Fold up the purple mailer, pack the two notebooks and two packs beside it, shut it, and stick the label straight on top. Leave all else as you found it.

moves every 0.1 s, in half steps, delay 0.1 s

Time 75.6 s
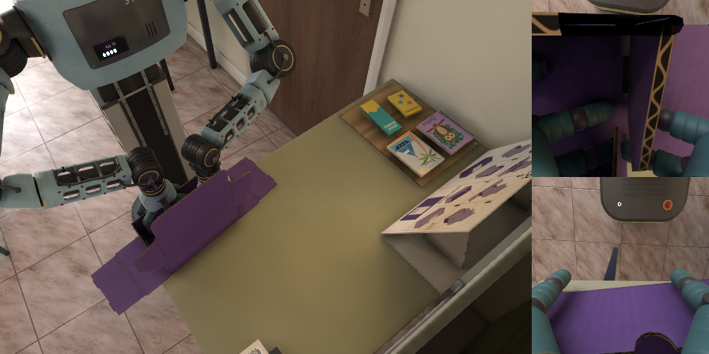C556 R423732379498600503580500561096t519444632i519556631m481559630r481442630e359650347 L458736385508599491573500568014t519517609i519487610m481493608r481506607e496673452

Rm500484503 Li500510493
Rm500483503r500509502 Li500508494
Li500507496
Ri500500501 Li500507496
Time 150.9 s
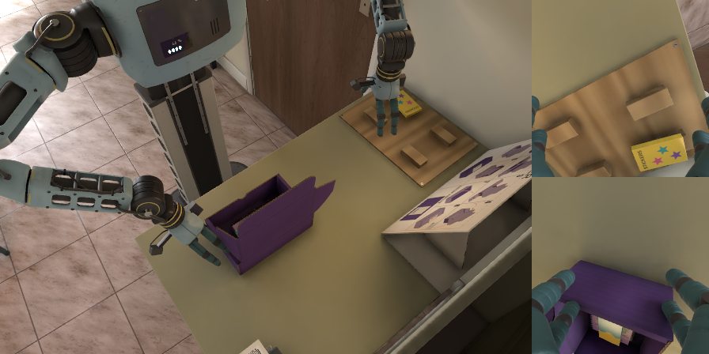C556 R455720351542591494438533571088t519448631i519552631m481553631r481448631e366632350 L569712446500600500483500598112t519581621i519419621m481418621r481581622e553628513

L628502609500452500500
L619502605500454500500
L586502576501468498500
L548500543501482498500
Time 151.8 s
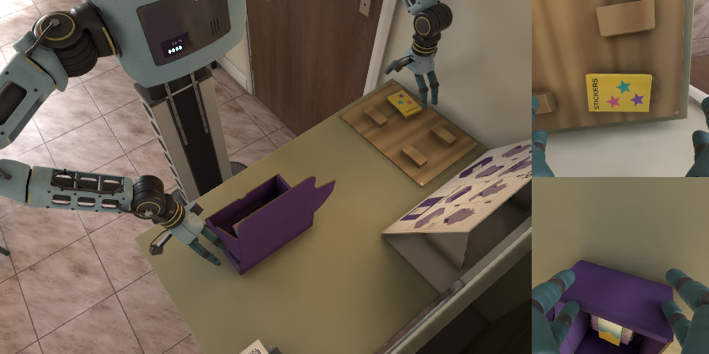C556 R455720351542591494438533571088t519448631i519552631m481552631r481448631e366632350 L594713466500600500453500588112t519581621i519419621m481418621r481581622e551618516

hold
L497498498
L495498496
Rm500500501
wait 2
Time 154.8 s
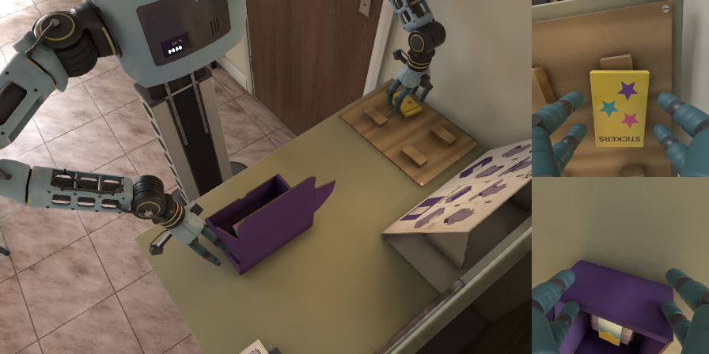C556 R455720351542591494438533571088t519448631i519552631m481552631r481448631e366632350 L593725466500600500589500546071t519544631i519456631m481456631r481543631e552628514

hold
hold
hold
hold
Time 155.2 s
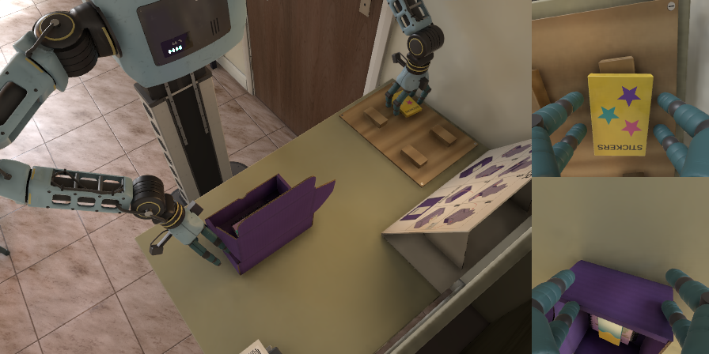C556 R455720351542591494438533571088t519448631i519552631m481552631r481448631e366632350 L593728466500600500588500547071t519544631i519456631m481456631r481543631e553629514

Rm500500499 L498498499t500488500i500512500m500512500r500489500
L498496499
Lt500489500i500512500m500512500r500489500
L498492499t500497499i500505499m500505499r500495499
L498480499t500495499i500509499m500508499r500492499
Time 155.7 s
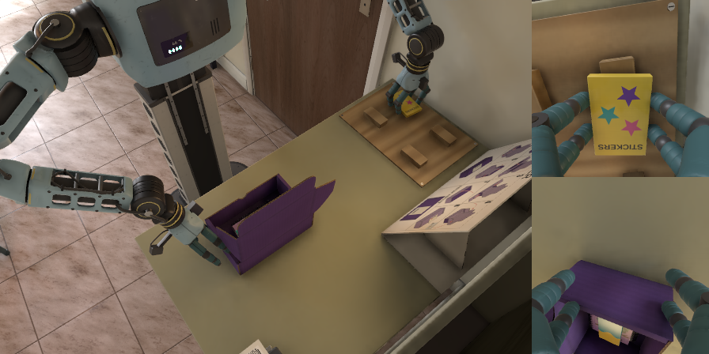C556 R455720351542591494438533571088t519448631i519552631m481552631r481448631e366632350 L593727466500600500588500547053t519534631i519465631m481465631r481535631e553629514

L495460496t500492499i500514498m500513498r500487498
Rm500500501 L487426491t500492499
L475398479i500513498m500512498
L448400457500500500500
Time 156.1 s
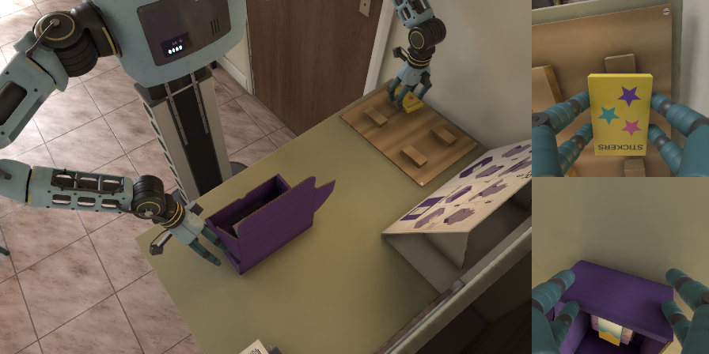C556 R455720351542591494438533571088t519448631i519552631m481552631r481448631e366632350 L592720465500600500588500547051t519534631i519466631m481466631r481534631e552625515

L418420430500498500500
L393452409500496500500
L380476397
L373490389499496502500
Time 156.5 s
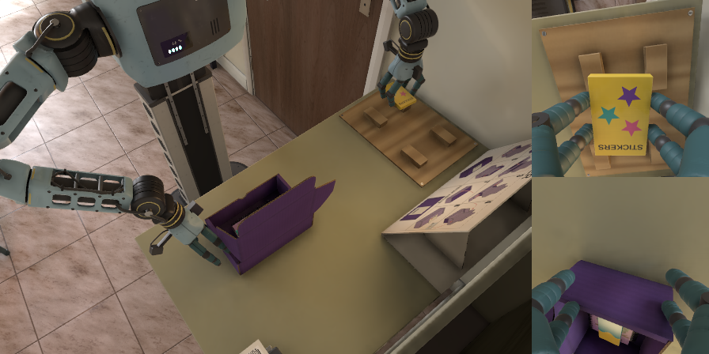C556 R455720351542591494438533571088t519448631i519552631m481552631r481448631e366632350 L580708455501600500588499548051t519534631i519466631m481466631r481534631e551618516

Rm500500499 L372496386499496502500e516592462
L371498385499494502500e516604445
L371498385
L371496385500496500500
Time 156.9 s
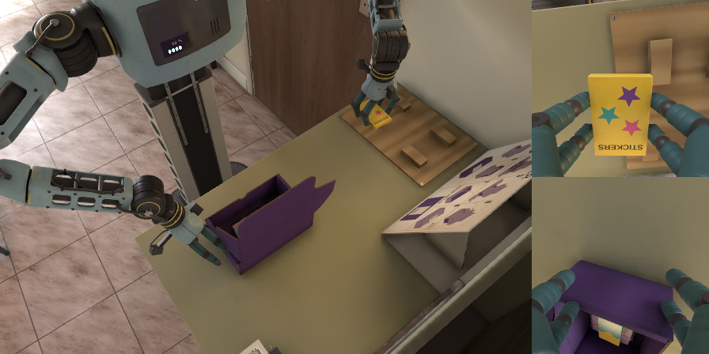C556 R455720351542591494438533571088t519448631i519552631m481552631r481448631e366632350 L560708437500600500586500550051t519534631i519466631m481466631r481534631e554631511

L372496386498496499500
Rm500500501 L371498388
L371498388497496500500
L370498387499494502500
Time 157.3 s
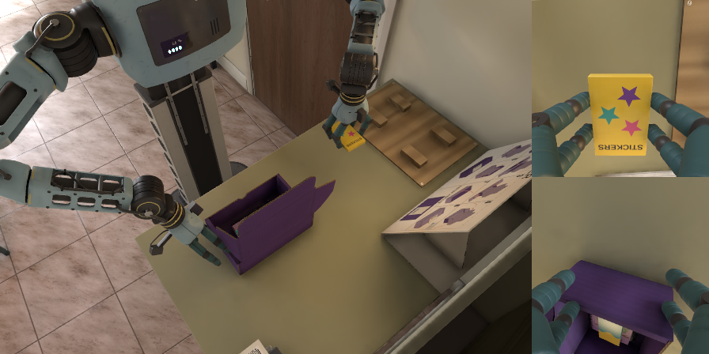C556 R455720351542591494438533571088t519448631i519552631m481552631r481448631e366632350 L539708419501600500585499552051t519534631i519466631m481466631r481534631e554649496

L370498387
L370498387499496502500
L371498388497496500500
L371498388497496500500
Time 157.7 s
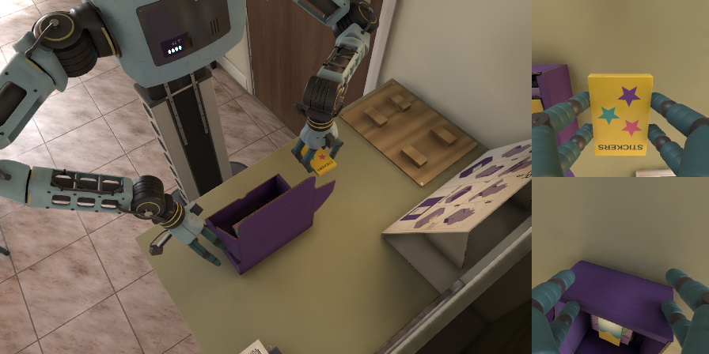C556 R455720351542591494438533571088t519448631i519552631m481552631r481448631e366632350 L519708400500600500584500555051t519534631i519466631m481466631r481534631e548662473

L371498388498496499500
L376500392500496500500
L381504395
L393510402497498500500
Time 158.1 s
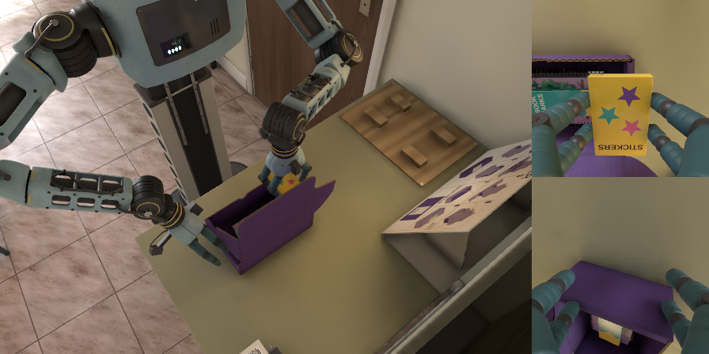C556 R455720351542591494438533571088t519448631i519552631m481552631r481448631e366632350 L499708383500600501582499557051t519534631i519466631m481466631r481534631e536667451

L409514411
L439514438
Rr500522501
L489504487
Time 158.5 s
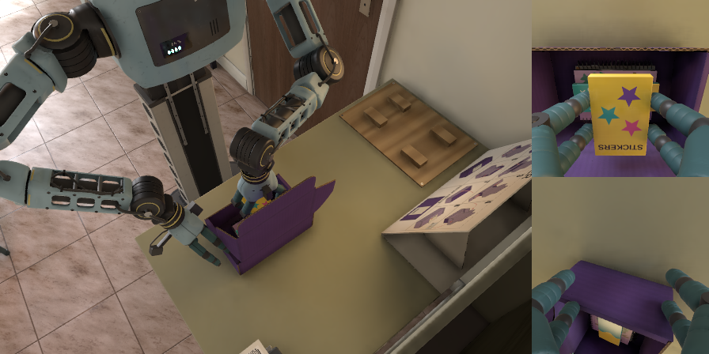C556 R455720350542591494438533571088t519448631i519552631m481552631r481448631e366632350 L485709369501600501582499557051t519534631i519466631m481466631r481534631e523665436

hold
hold
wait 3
L503500502
L505502504
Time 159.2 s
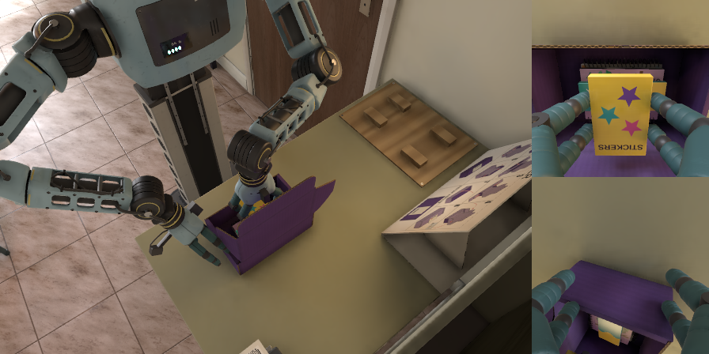C556 R455720351542591494438533571088t519448631i519552631m481552631r481448631e366632350 L484710368500600500582500557051t519534631i519466631m481466631r481534631e521665435

hold
hold
hold
Rr500523501
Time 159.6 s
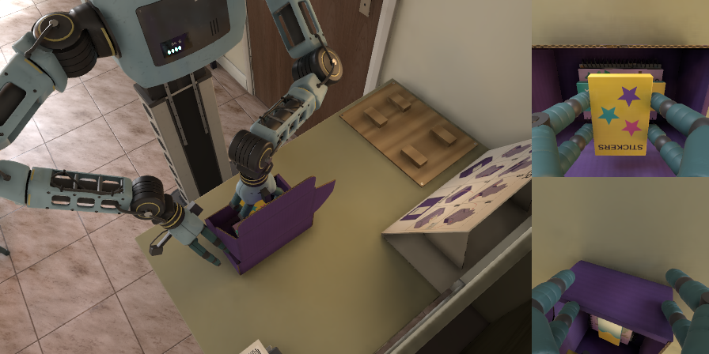C556 R455720351542591494438533571088t519448631i519552631m481552631r481448631e366632350 L485710369500600500582500557051t519534631i519466631m481466631r481534631e522665435

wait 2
L505518496
L509538492
L509558492
L508568493
L504562495
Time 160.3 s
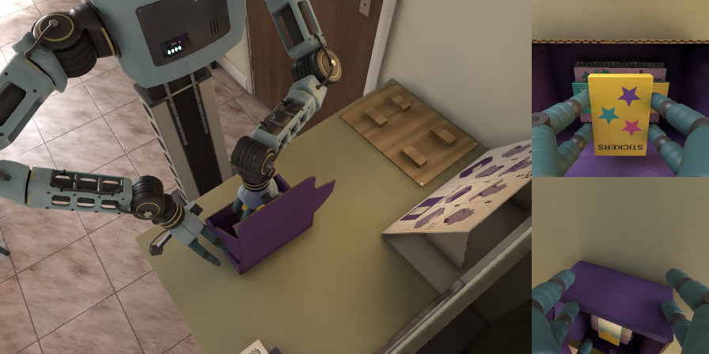C556 R455720351542591494438533571088t519448631i519552631m481552631r481448631e366632350 L486715368500600500582500557051t519534631i519466631m481466631r481534631e521666435

L501548498
L500528500
hold
hold
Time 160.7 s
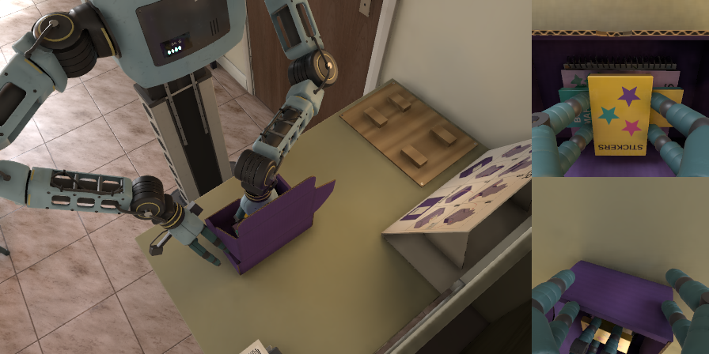C556 R455720351542591494438533571088t519448631i519552631m481552631r481448631e366632350 L486723367500600500582500557051t519534631i519466631m481466631r481534631e519667436

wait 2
Rr500523502 L502500501t500495500i500510499m500509499r500490499
Lt500503502i500500502m500499502r500501502
Lt500514503i500486503m500486503r500514503
Lt500529501i500471501m500471501r500528501
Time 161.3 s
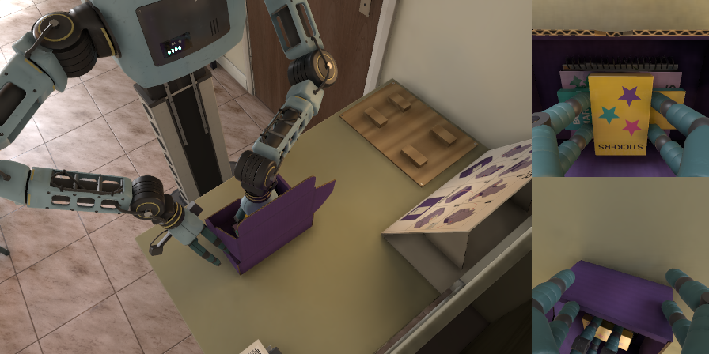C556 R455720351542591494438533571088t519448631i519552631m481552631r481448631e366632350 L486724367500600500582500557054t519536632i519465632m481465632r481536632e519668436

Lt500526499i500473499m500474499r500525499
Lm500482498r500519498
Lt500509497i500486496m500489497r500511497
Li500490497r500506498
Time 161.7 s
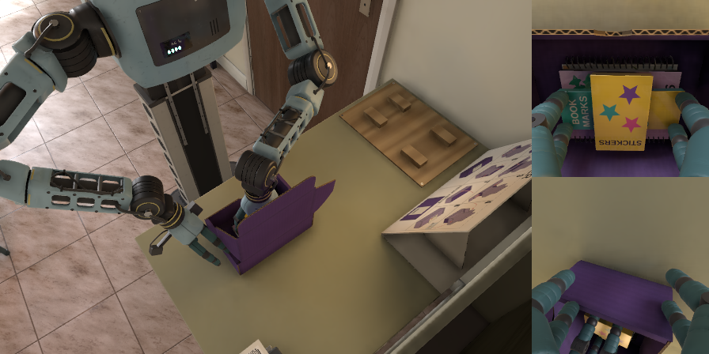C556 R455720351542591494438533571088t519448631i519552631m481552631r481448631e366632350 L486724367500600500582500557107t519563632i519440632m481439633r481562633e519668436

Lt500503500i500494499m500496499
L500484503497500498500t500488500i500512500m500511499r500489499
R498516503 L498454506494500495500i500513501m500512500
R498518503 L504428518490498493500i500512500m500511500r500489500
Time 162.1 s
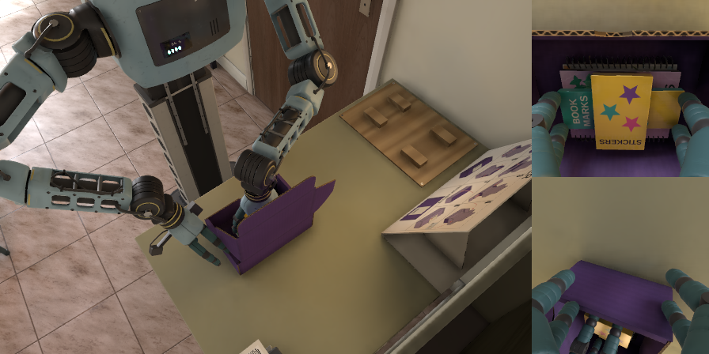C556 R455720351542591494438533571088t519448631i519552631m481552631r481448631e366632350 L486723367501600499582500557106t519560632i519438632m481439632r481561632e519668436

L517412537489496495500t500490499i500510499m500511499r500489499
R496520505 L544424555491490498500t500488497i500511499m500511499r500488498
Rr500524501 L576448568496482505500t500488493i500511496m500511495r500488494
L600474573501476508500t500484485i500512489m500513487r500486487
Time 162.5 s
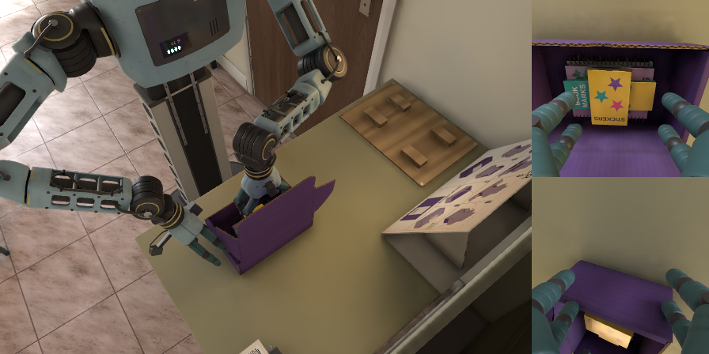C556 R455721351543590494438534570088t519448631i519552631m481552631r481447631e366632350 L489710373503600493580502560077t519545630i519452631m481453631r481546630e525667440

L613488576503472512500t500485484i500518483m500517483r500484483
R498518503 L619494578505472514500t500488486i500515484m500514484r500486485
L622496577507470515500t500491491i500512487m500510488r500490489
L622496577507470515500t500491496i500508492m500508493r500491494
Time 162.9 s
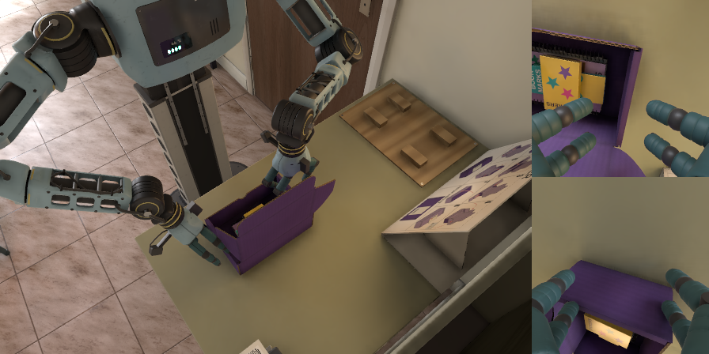C556 R455721351543590494438534571088t519448631i519552631m481552631r481447631e366632350 L507708384497600494570506571042t519528612i519470615m481471614r481529614e537668454

L620496576505470514500t500491498i500508495m500508496r500492496
L621498569505472514500t500496499i500508498m500508498r500492498
Rr500525501 L623500556505472514500t500497499i500503499m500504499r500495499
L619502518505476511500i500502499m500502499r500498499
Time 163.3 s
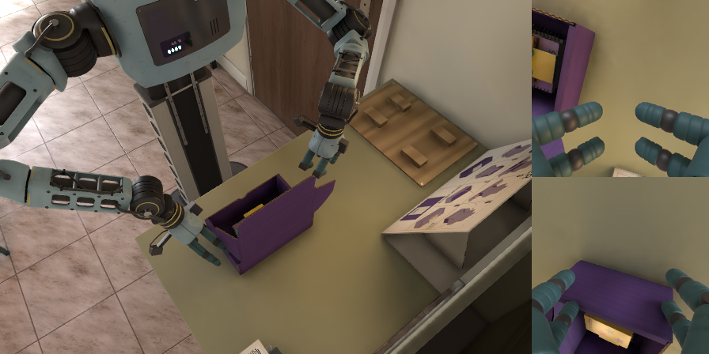C556 R455721351543590494438534571088t519448631i519552631m481552631r481447631e366632350 L526707396490599495557510582024t519519609i519479609m481479609r481520609e545666471

L604506467502484507500t500496498i500504497m500504497r500495497
L581508423502490504500t500499500i500503499m500502499r500498499
L555510394t500498499i500505498m500505498r500495498
L518512394t500501501i500500501m500500501r500501501
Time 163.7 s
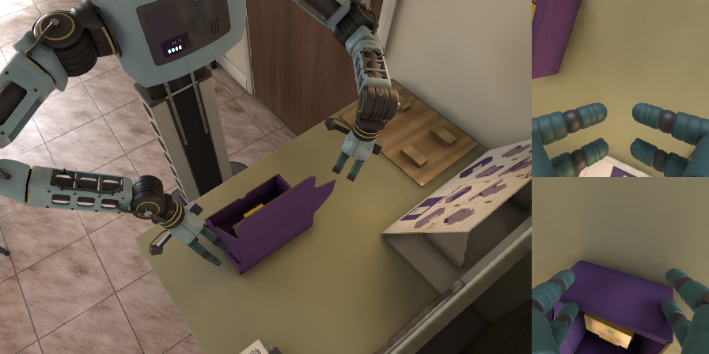C556 R455721351543590494438534571088t519448631i519552631m481552631r481448631e366632350 L542708392485599496549511587019t519517608i519482608m481482608r481517608e548663471

L476512411500500497500
L451508449496500495500i500499502
L448504494493500492500m500499501
Rr500525502 L455500527487500491500r500501501
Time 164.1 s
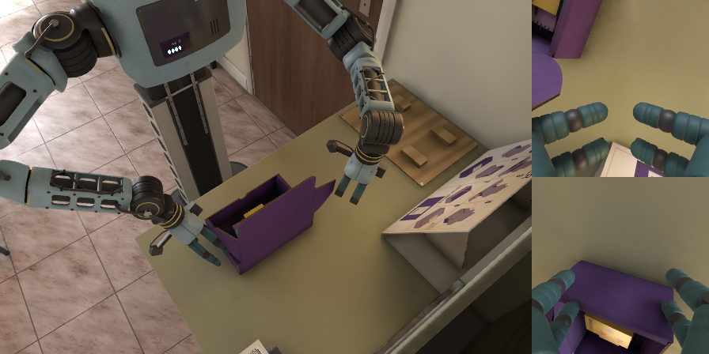C556 R455721351543590494438534571088t519448631i519552631m481552631r481448631e366632350 L538710379487599495548511587019t519518609i519482609m481482608r481517608e544663458

L461502543482500487500
L459504542481506486500
L455508534481514486500
Rm500500499 L458508516485528487500
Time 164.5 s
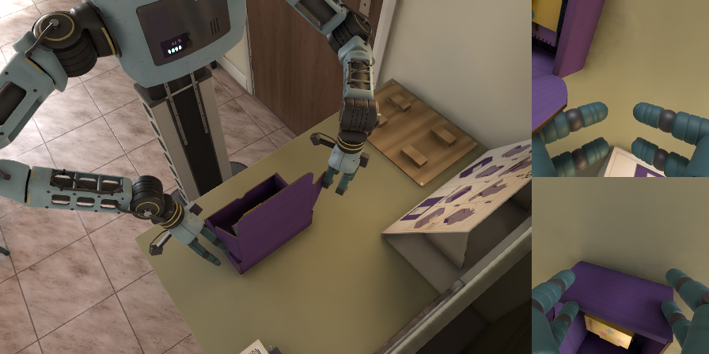C556 R455721351543590494438534570088t519448631i519552631m481552632r481447631e366632350 L533710385493599487550515585019t519518609i519482609m481482609r481518609e544665466

L462506494489546487500
L469504475494562488500i500499500
Rr500526501 L476500458495572486500
L484496451498576486500
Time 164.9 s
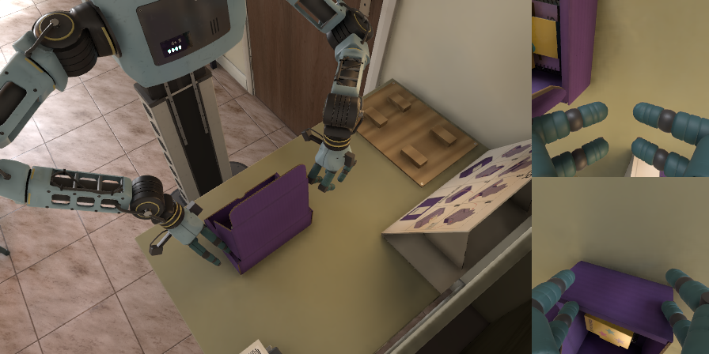C556 R455721351543590494438534570088t519448631i519552631m481552631r481447631e366632350 L528711384495598482570516569019t519518609i519482609m481482609r481518609e545666469

L489494447498576486500
Rr500526501 L490492446496576485500
L490492446495576484500
Rm500500501 L489494455496564485500
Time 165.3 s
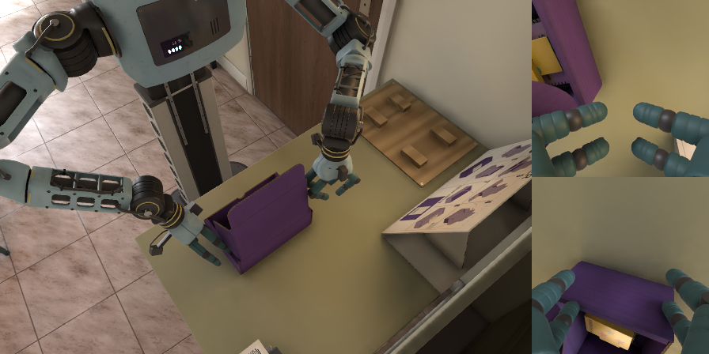C556 R455721350543590494438534570088t519448631i519552631m481553630r481448631e366632350 L526710376495598482593511534020t519518609i519482609m481483609r481518609e545663461

L491496468498542489500
Rm500499501
hold
Lm500498501
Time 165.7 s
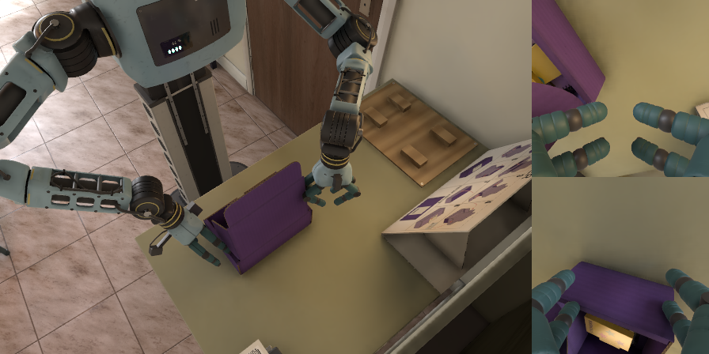C556 R455721350543590494438534570088t519448631i519552631m481553631r481448631e366632350 L526709371495598482599507512020t519518609i519482609m481483609r481518609e544661456

hold
Li500500499
Rm500498500 L492500507493498492500
L487500521483496485500
L481502533472496477500m500498500
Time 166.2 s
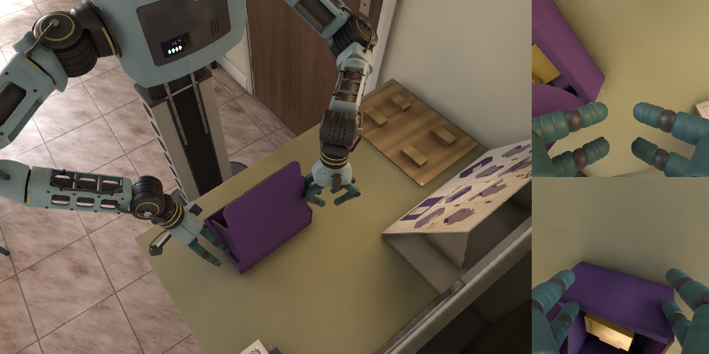C556 R455721350543590494438534570088t519448631i519552631m481553631r481448631e366632350 L525709372496598480599506511019t519518609i519482608m481483609r481518609e544661456

L476506539466498472500
Rr500525502 L477506535469500475500i500499501m500498500
hold
Rm500497500
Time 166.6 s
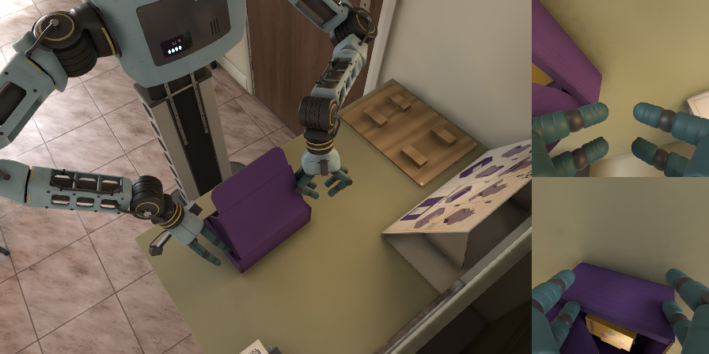C556 R455721351542590494437534569088t519448631i519552631m481553631r481449631e366632350 L523710377509593464599495513019t519518609i519483608m481482609r481518609e546663466

Li500499501
L496500499498500499500
Rm500496501
hold
Rm500495501r500524502 L492502507500496497500i500499500
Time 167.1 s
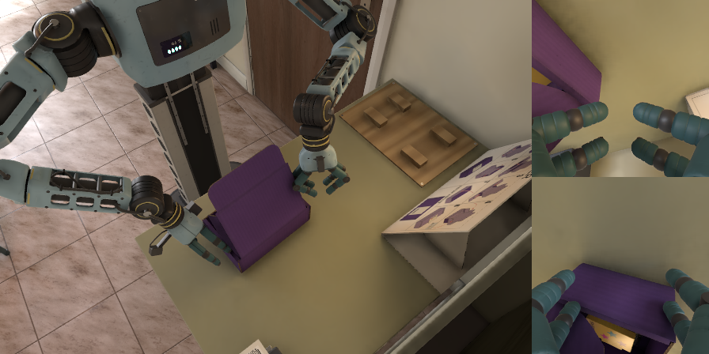C556 R455721351543590494437534569088t519448631i519552631m481554630r481449631e366632350 L522710377510592461599494512019t519518609i519482609m481482609r481518609e546664469

L487502521498492496500
L481504529494494491500
L480506527493504482500
Rm500494501 L483508520494512481500i500498500
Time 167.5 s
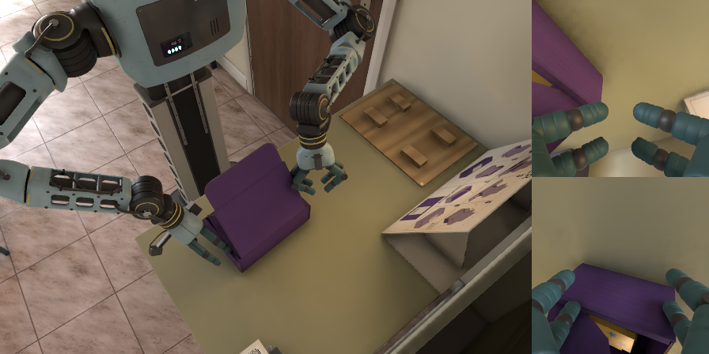C556 R455721351542590494436534569088t519448631i519552631m481554631r481449631e366632350 L521710380514591460599492515019t519518609i519483609m481482609r481518609e546664471

Rr500523501
L492504504499506492500
hold
Rm500493502r500522501
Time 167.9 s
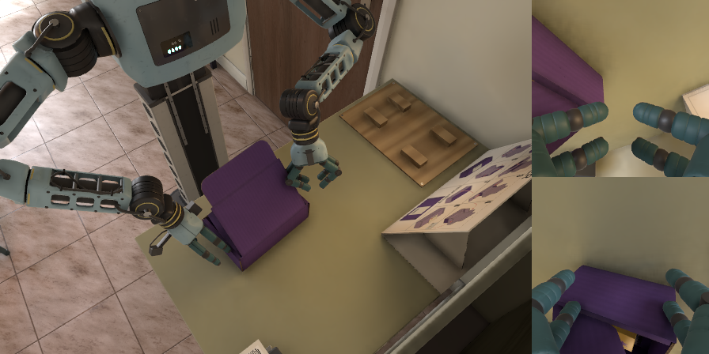C556 R455721351542591495436534569088t519448631i519552631m481553631r481449632e366632350 L519711382517589458598486510019t519518609i519482609m481482609r481518609e546664472

hold
Lm500499500
Rm500492501r500521501 L497504500506506492500
Rm500492501 L499508502515520483500
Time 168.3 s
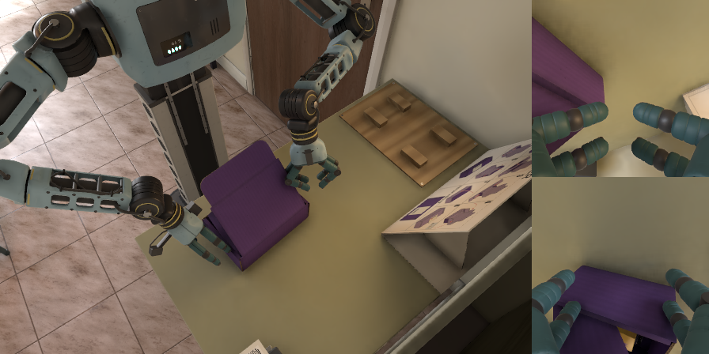C556 R455721351542591495436534569088t519448631i519552631m481553631r481449631e366632350 L519711382518589457598485510019t519518609i519482609m481482609r481518609e546665472

L498510499523534472500i500498500
Rm500492501 L498510493530548465500
L496504485533556462500i500501500
Rr500521501 L495500479534560460500
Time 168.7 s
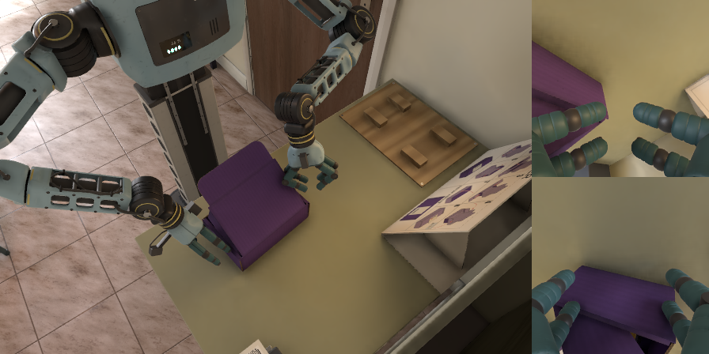C556 R455721351542591495436533570088t519448631i519552631m481553631r481448631e366632350 L518712382522590463596474493021t519518609i519481609m481481609r481518609e546664467

L491494476534562460500
L485490474534562460500m500501500
Rm500492501 L474486471533562462500
L465484470533562462500
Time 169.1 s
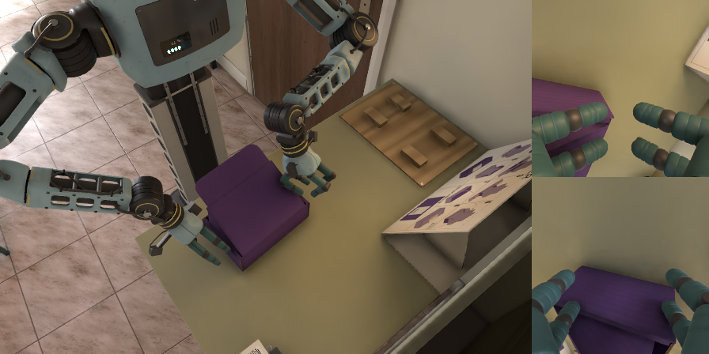C556 R455721351542591495436533569088t519448631i519552631m481552631r481448631e366632350 L517712379530591472580460456020t519518609i519482609m481481609r481518609e545660456

L448482467527552470500
L424480462517532480500
L398484457508516499500
L374492455504504518500
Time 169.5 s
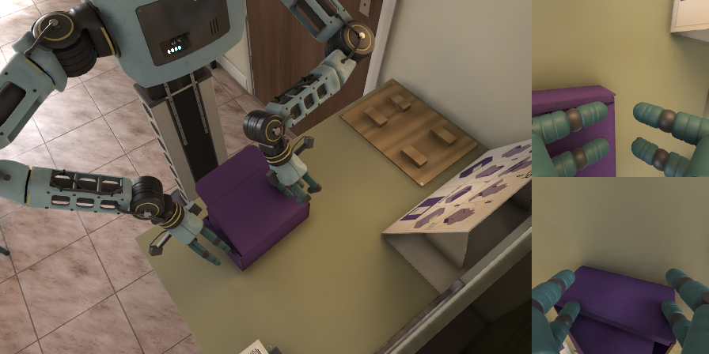C556 R455721351542591495437534570088t519448631i519552631m481552631r481449631e366632350 L510709374538589476556457429020t519518609i519482609m481482609r481518609e540657444

Rr500520502 L384500462504498525500
L421502476502498521500
hold
hold
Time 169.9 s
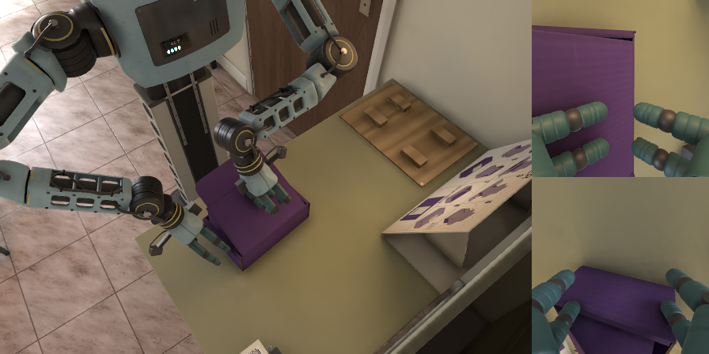C556 R455721351542590495437534570088t519448631i519552631m481551631r481448631e366632350 L491708367529593478559465427020t519518609i519482609m481482609r481518609e528659434

Rm500494501
hold
L501502498500500500500
Rm500495501r500520502
hold
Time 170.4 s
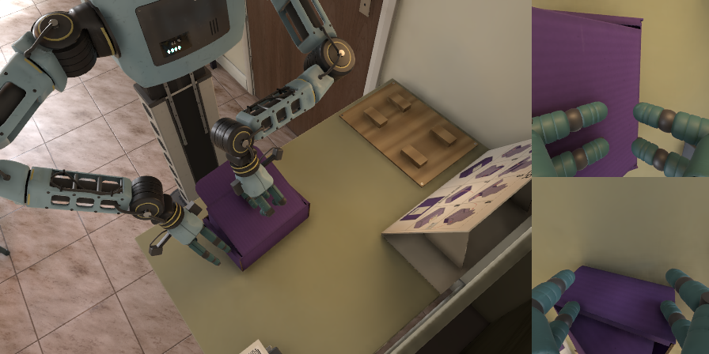C556 R455721351542590495437534570088t519448631i519552631m481551631r481448631e366632350 L490708367527594478560466427020t519518609i519482609m481482609r481518609e528659434

hold
R502514501 L494506501511498513500t500510503i500491503m500488503r500509503
R502512501m500496500 L486510502521498525500t500521514i500477516m500470516r500523516
R502510501 L478510503525498533500t500530521i500468521m500455520r500532521
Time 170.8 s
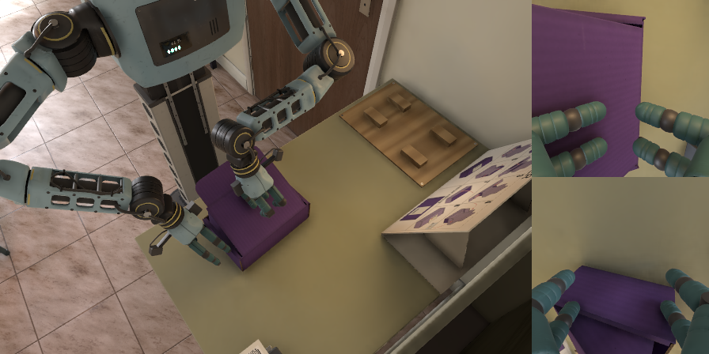C556 R455721351542591495437533570088t519448631i519552631m481551632r481448631e366632350 L489708367524595481561470427028t519522611i519478611m481477611r481521611e528659434

R500506500504500508500r500519502 L474504505522500531500t500526517m500459516
R504492491506490509500 L472498507513500522500m500473508
R515478476505478511500m500497500 L477490508503500512500i500493503m500489502r500507503
R539478444509480514500m500501500r500516501 L482486511496500505500t500501501m500499501
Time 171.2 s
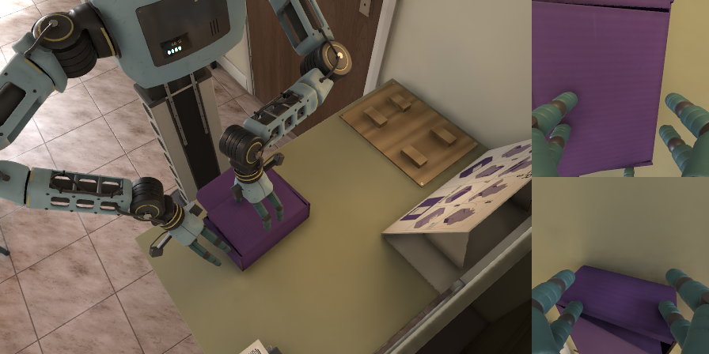C556 R455720350541591497435532568088t519448631i519552631m481548631r481453632e366632350 L485709368509599492564488424086t519552630i519450630m481438630r481550630e526660433

R565484411511490518500m500503500r500510501 L484482515496500499500m500503502
R587490388513502519500m500504500r500502500 L486480519495500496500m500505501
R597490378513508519500r500488499 L486480519m500506501
R601490376514510518500r500484498 L485482521495500496500m500506500
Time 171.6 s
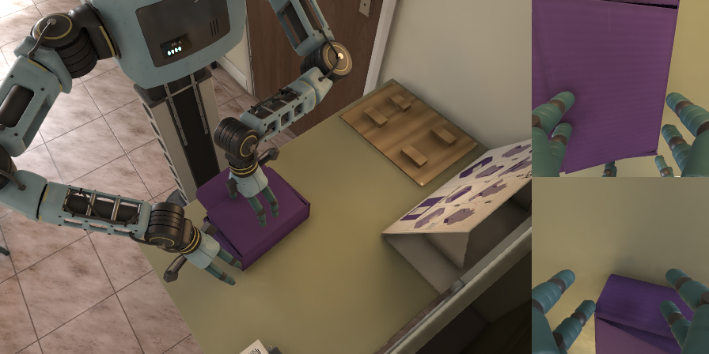C556 R465718336532595505428521566088t519448631i519552631m481551631r481465633e378630345 L482706369509599490565487425089t519552631i519447631m481441632r481552631e526660433

R601492383513510517500r500485498e657520489 L483482523m500506500
R606496427514510518500e666522503 L482486524497500498500m500504499
R611502480513508519500 L482486524497500498500m500503499
R611506542513508519500 L481488526497500498500
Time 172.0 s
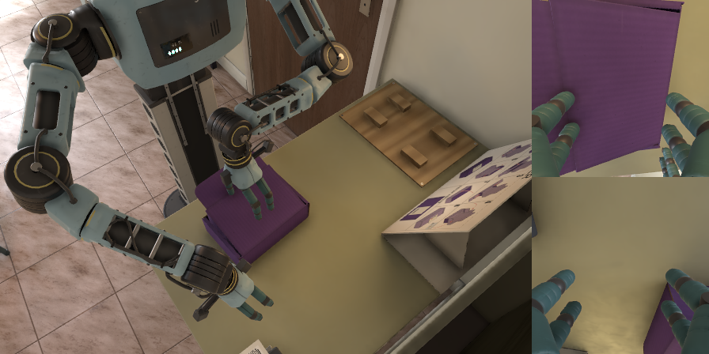C556 R481718319523597512430508571088t519448631i519552631m481552631r481449631e401633342 L480704372510599488564484425088t519552631i519448631m481448632r481552631e526661434

R604510589511508518500 L481490526497500498500m500500499
R593514613510506517500 L478492526497500498500
R581514616509506514500e588514540 L478494526495500496500
R563514601e568510533 L478500526
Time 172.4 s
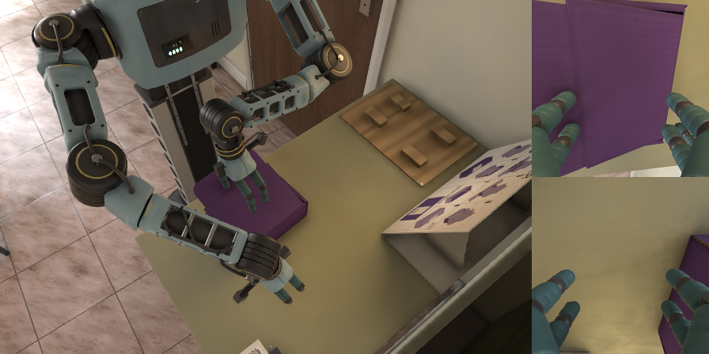C556 R497719331513597518433495574088t519448631i519552631m481552631r481448631e422637347 L477702376512598486564482425087t519552631i519449632m481449631r481552631e526661434

R542512578504502505500 L479504525497500498500i500499499
R523506549 L486504519
L491504513
R502500511 L495502506i500498499m500499500
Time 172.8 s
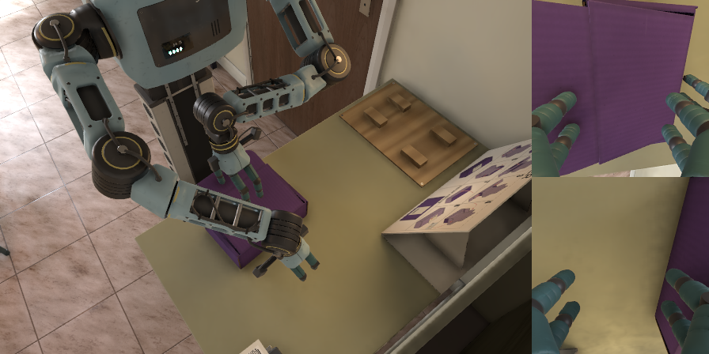C556 R504721343510597520434491574088t519448631i519552631m481552631r481448631e430638351 L474702379513598484564480426087t519552631i519449631m481449631r481552631e525662435

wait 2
Li500500501
Lm500498500
hold
Lm500499500
R498498503 L499500502
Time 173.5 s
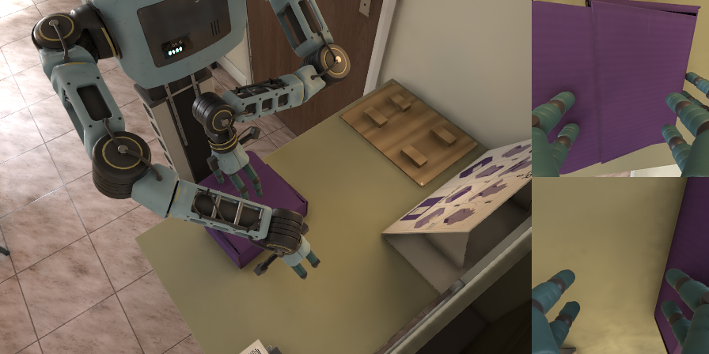C556 R504721344510597520434491574088t519448631i519552631m481552631r481448631e430638351 L474702380513598485564480426088t519552631i519448631m481448631r481552631e525663435

hold
hold
L499500502498500499500
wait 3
R495498506 L494492508e504490495
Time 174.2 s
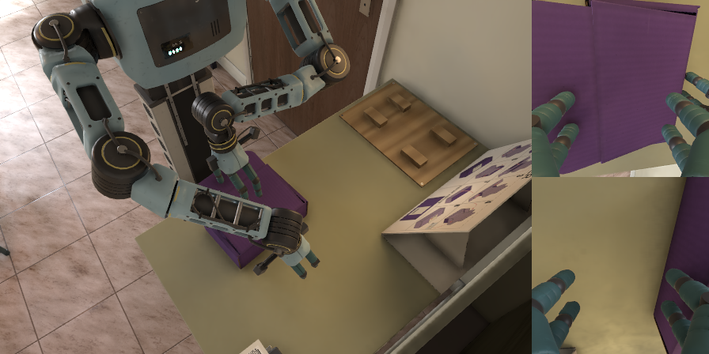C556 R504721344510597520434491574088t519448631i519552631m481552631r481448631e430638351 L473702380513598484564479426088t519552631i519448631m481448631r481552631e525663435

R490498510 L489490515e506484492
R488498513 L487500518498500499500e509482492
R487498515 L488520516497500498500i500500499e508490496
L491534513495500496500e503502502
